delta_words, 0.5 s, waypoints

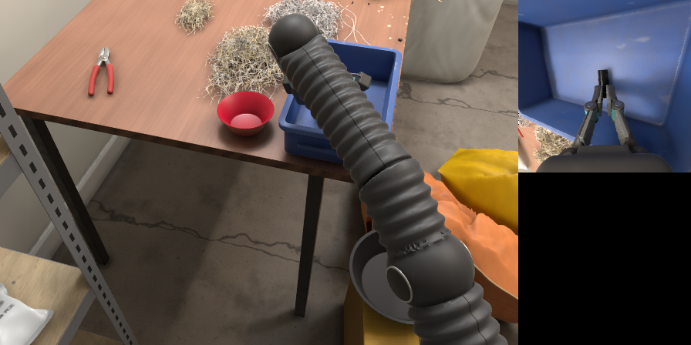R 119 611 705, 30 90 32, -21 39 -89, 6. Camera 649, -1 75 66, 100 1 0

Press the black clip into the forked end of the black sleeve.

R right 3 near 1 tipnear 1 cw 1 close 6
